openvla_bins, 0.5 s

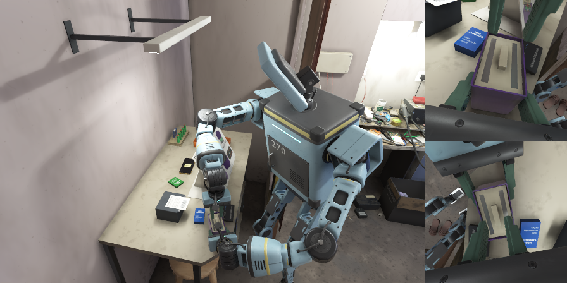R 18 313 1074, 3 84 54, -98 12 -14, 26. L 24 395 1093, -16 -5 99, 98 -10 16, 59. Base. Camera 973, -1 -84 -55

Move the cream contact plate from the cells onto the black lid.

128 141 137 128 128 128 46 128 128 128 128 128 128 116 128 128 128
